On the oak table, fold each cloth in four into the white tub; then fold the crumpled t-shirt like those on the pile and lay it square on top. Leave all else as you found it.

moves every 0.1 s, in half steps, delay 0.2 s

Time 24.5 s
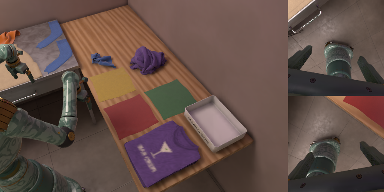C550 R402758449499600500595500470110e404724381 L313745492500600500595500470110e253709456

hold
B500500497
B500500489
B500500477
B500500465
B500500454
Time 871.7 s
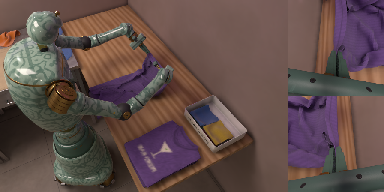C550 R527757511511566575559435548004e466739426 L501757562568566467427565479003e395736566

R532534513505502486500 L533532516508498489500
R530534513505504486500 L531532515508496489500
R529532511505504486500 L528530512508496489500
R525530510505504486500 L524530512508496489500
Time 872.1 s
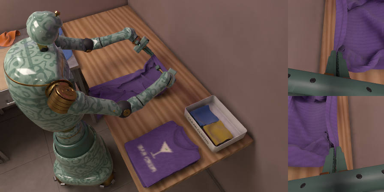C550 R534765514517562576554429546004e466738430 L508765565573562471432571482003e399736561

R521530508505504486500 L523528509508496489500
R521530508505504486500 L520530509508496489500
R520528509505502486500 L520528509508496489500
R520526509505502489500 L520528509508498489500
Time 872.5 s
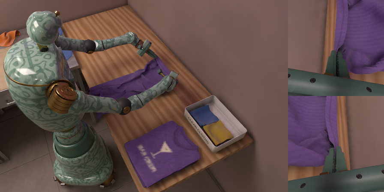C550 R538771516523559578549424543004e466736433 L513771567577558475437576484003e402736557

R514516505503502492500 L514516505
hold
hold
R498498499
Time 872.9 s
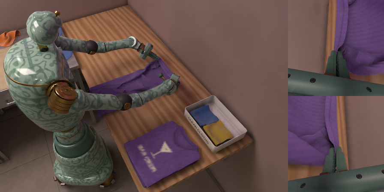C550 R543777518529554579543419539004e466733437 L517777569582553479444582487003e406735554

hold
hold
R498498499501500498500
hold
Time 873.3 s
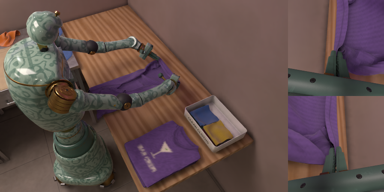C550 R543777518530554579542418539004e466733437 L517777569582553479444582487003e406735554

hold
hold
hold
R489506495 L489506495
R478512490 L478512490
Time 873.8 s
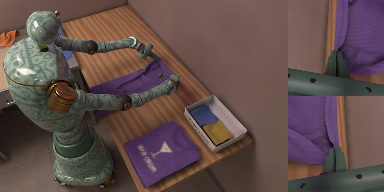C550 R543777518530553579542418539004e466733437 L517777569582553479444582487003e406735554

R472514488 L470514487
R471512489 L470512487
R469510488 L470512487
R470508487 L471508485
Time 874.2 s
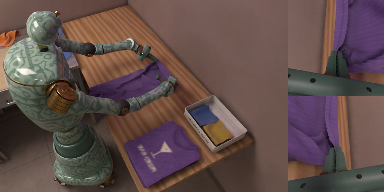C550 R539780516530553579542418539004e463739434 L513780567582554480444582487003e401740555

R470508487 L470506487
R470508487 L470506487
R469508488e474528484 L470508487
R469506488 L470506487
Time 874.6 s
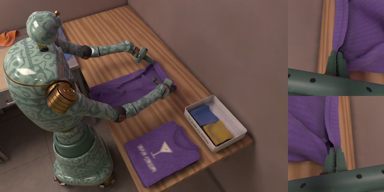C550 R533782513530553579542418539004e458747428 L507782564582553480444582487003e394746555

R468504487 L466504486
R464502482 L463502484
R461500482 L461500480
R461500482 L462500481
